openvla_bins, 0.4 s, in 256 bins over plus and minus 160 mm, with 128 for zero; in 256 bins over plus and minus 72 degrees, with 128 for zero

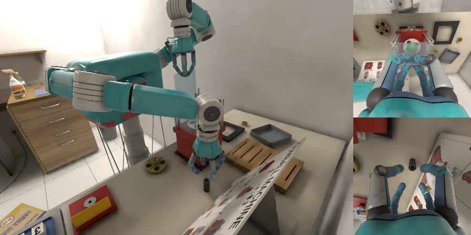R 97 167 516, 7 89 45, 19 43 -88, 48, tips 0 -31 123, 31 0 123, 0 30 123, -30 0 123. L 33 -170 618, 11 89 45, 9 -46 88, 2, tips 0 8 122, 8 0 122, 0 -7 122, -7 0 122. Base. Camera 484, -7 -89 -45

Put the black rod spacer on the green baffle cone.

128 128 128 128 128 128 98 128 128 128 128 128 128 128 128 128 128 128 128 133 159 145 127 127 130 0 128 128 128 128 128 128 128 128 128 128 128 128 128 128 128
